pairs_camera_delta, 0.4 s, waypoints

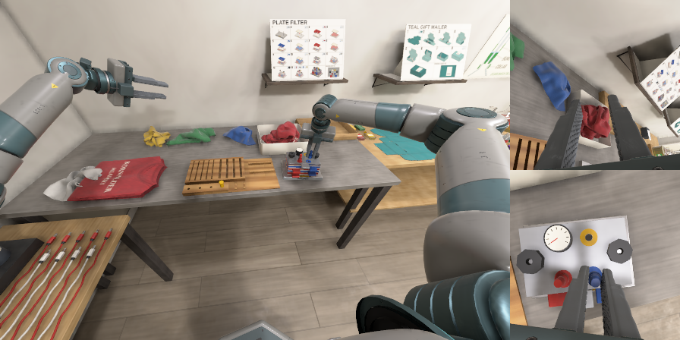R 267 -74 815, 7 57 82, 96 19 -21, 16. L -354 -306 653, 52 -24 82, 44 -75 -50, 34. Base. Head -18 41. Camera 615, 0 -75 -66

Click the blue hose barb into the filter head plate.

R: position x=+1 y=+3 z=+3 rotation rx=+0.3 ry=+0.1 rz=-0.1 grip=-8 | L: position x=+0 y=+0 z=-1 rotation rx=+0.2 ry=+0.0 rz=-0.1 | base forward=+0 left=+0 turn_left=+0.0
